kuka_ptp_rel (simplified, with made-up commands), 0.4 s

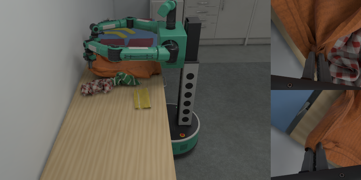R joints 87 39 -84 71 85 -89 -17, 738 -307 930, 7 1 -100, -76 65 -5, 3. L joints 97 13 -102 67 -84 80 -74, 724 44 924, 8 0 -100, -80 60 -7, 6. Torso joints 576. Base. Camera 271 1819 1896, 4 -82 -57, -100 -2 -3

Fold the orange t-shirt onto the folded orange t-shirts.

R: PTP_REL {A1 0.26, A2 0.51, A3 0.44, A4 -0.65, A5 -0.29, A6 0.01, A7 2.30}
R: GRIP(1.7)
L: PTP_REL {A1 0.42, A2 -0.05, A3 0.14, A4 -0.84, A5 -0.04, A6 0.19, A7 0.70}
L: GRIP(7.3)
